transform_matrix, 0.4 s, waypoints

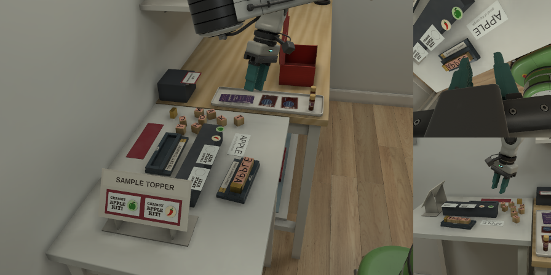R 638 -160 186, 18 29 -94, -49 -80 -34, 33. Base. Camera 535 766 700, 21 -77 -60, -97 -22 -6
matrix: 0.850 -0.495 0.182 0.638 -0.527 -0.798 0.291 -0.160 0.001 -0.343 -0.939 0.186; gripper: 0.033
base: 0.000 0.000 0.000

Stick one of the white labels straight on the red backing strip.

matrix: 0.594 -0.662 0.457 0.662 -0.804 -0.492 0.333 -0.056 0.004 -0.565 -0.825 0.158; gripper: 0.024
